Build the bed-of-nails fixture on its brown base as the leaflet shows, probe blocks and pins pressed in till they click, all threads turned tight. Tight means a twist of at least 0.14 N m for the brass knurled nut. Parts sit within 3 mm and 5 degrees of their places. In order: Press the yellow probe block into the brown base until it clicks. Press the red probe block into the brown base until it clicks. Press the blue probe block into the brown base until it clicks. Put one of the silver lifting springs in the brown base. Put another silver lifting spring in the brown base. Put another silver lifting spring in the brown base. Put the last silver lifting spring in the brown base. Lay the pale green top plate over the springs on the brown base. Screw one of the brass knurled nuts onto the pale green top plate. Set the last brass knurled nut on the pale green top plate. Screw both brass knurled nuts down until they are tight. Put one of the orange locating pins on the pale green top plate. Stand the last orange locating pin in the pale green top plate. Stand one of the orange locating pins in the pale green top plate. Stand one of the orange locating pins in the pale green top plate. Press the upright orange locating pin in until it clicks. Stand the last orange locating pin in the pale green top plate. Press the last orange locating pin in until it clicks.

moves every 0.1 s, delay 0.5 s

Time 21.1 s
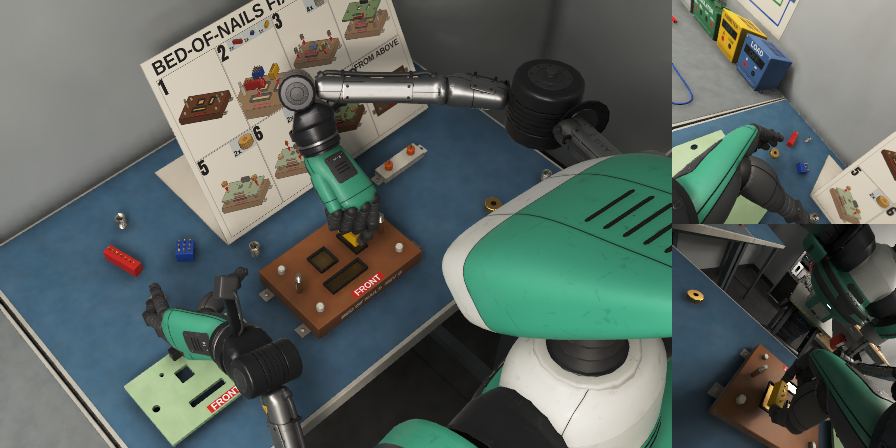C552 R501772462496599489567495426020t515522624i515569625m506545563r490543556l478541551e565726480 L450758430500540592597477510096t515512623i521394624m504394625r487393622l472396602e501789329

R501504500t503529491e502494502
R500503500500500500500e500495501
R500503500e499495500
R500504500e500495500
R500505500e500496500
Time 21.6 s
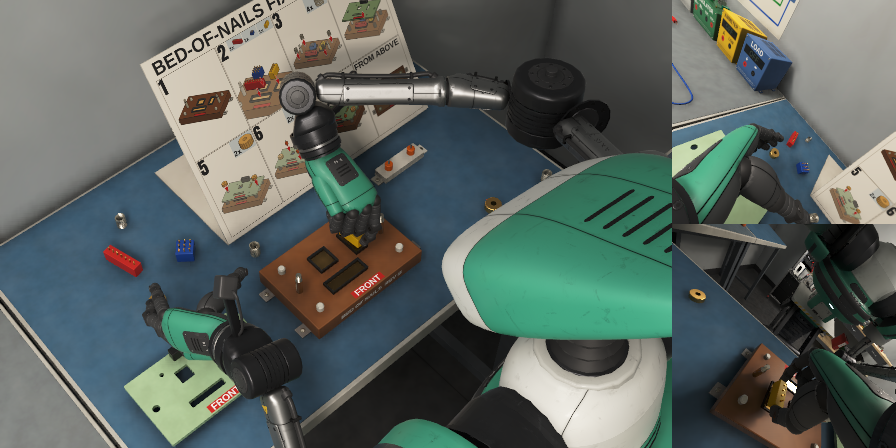C552 R502773462496599490568496427019t514522624i517569625m506545563r490543556l478541551e566725481 L450758430500540592597477510096t515512623i521394624m504394625r487393622l472396602e501789329

R500507500
R500509500t505529491
R500510501
R500512501
